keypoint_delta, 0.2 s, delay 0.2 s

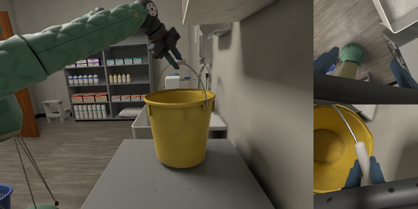R 81 23 660, 54 77 34, 66 -64 40, 19. L -345 -82 1198, 0 100 0, 63 0 -78, 110. Camera 1277, -2 26 96, 100 6 0

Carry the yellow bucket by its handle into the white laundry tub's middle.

R498492500514488508489512492 L499500500
